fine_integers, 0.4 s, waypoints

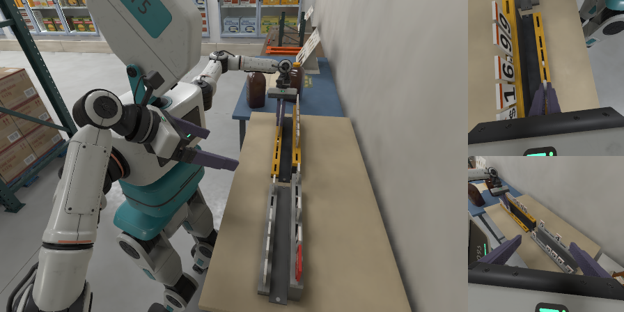R 310 -67 385, 40 68 -61, 85 -53 -3, 128. L 259 566 88, 11 -38 -92, -96 -29 0, 6. Base. Camera 575 -461 734, -38 68 -62, 89 46 -3
30972,-6698,38450,-21728,-11935,-10447,12800,25948,56587,8825,23007,-17050,4678,584,0,0,0

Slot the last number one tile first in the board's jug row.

30974,-6694,38451,-21727,-11936,-10446,12800,26076,56576,7955,23011,-17050,4682,0,0,0,-5
